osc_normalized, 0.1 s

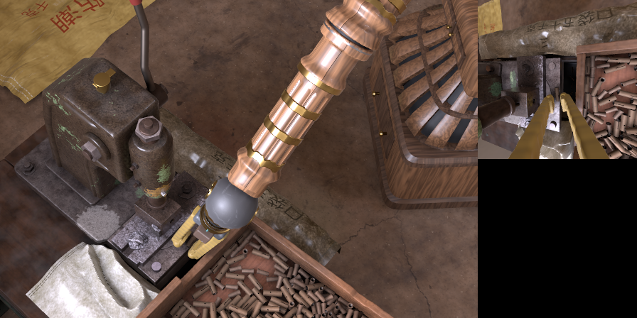R 884 592 625, 25 -18 -95, -77 56 -31, 19. Camera 878 1294 2217, -6 -49 -87, -100 7 3

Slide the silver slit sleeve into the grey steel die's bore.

[0.004, -0.004, -0.005, -0.021, -0.021, -0.014, 0.73]
